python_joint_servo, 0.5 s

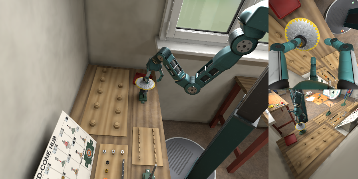R joints -25 16 118 -31 -104 -145, 454 109 212, 0 0 -100, -89 45 0, 76, tips 0 -48 152, 39 23 152, -40 23 152. Torso joints 728. Base. Camera -8 928 914, 44 -61 -66, -75 -65 11
arm.servo_j([-0.431, 0.284, 2.063, -0.549, -1.822, -2.527])
arm.gripper.move(0.076)
arm.move_thumb(0.000, -0.048, 0.152)
arm.move_index(0.039, 0.023, 0.152)
arm.move_middle(-0.040, 0.023, 0.152)
torso.move(0.728)
base.move(0.000, 0.000, 0.000)

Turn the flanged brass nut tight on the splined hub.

arm.servo_j([-0.470, 0.304, 2.024, -0.566, -1.824, -2.496])
arm.gripper.move(0.070)
arm.move_thumb(0.000, -0.039, 0.151)
arm.move_middle(-0.039, 0.022, 0.152)
